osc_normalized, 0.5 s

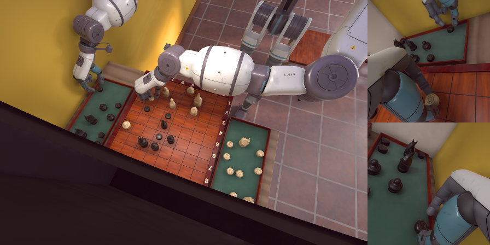R 708 -596 48, 1 0 -100, 99 -13 1, 19, tips 21 30 153, 22 86 155, 9 54 93. L 629 -322 69, 0 0 -100, -73 68 0, 11, tips 22 -35 153, 24 -79 155, 9 -54 86. Base. Camera 890 30 754, -31 -21 -93, -53 85 -1

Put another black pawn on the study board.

[-0.001, 0.000, -0.128, 0.000, 0.000, 0.000, 0.67, 0.000, 0.000, 0.000, 0.000, 0.000, 0.000, 0.000, 0.000, 0.000, 0.005, 0.000, -0.089, 0.000, 0.000, 0.000, 1.00, 0.000, 0.000, 0.000, 0.000, 0.000, 0.000, 0.000, 0.000, 0.000, 0.000, 0.000, 0.000]
